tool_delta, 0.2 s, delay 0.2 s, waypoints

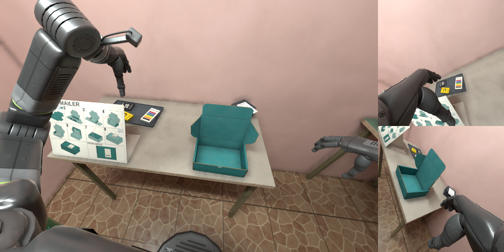R 466 430 255, -7 99 12, -47 -14 87, 88, tips 15 -5 124, 21 98 125, 4 99 125, -12 99 121, -28 99 105. L -210 240 443, -3 98 17, 10 17 -98, 96, tips 15 12 123, 21 -104 125, 4 -106 126, -13 -107 122, -28 -104 102. Base. Head 14 46. Camera 1482, 0 72 70, 100 0 0

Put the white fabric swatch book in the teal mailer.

R500500500500501500501t501500500i500501500r500501500l500501500 L502500500500500500499t500500501i500498500m500500500r500500500l501501501 B570587407 E500499
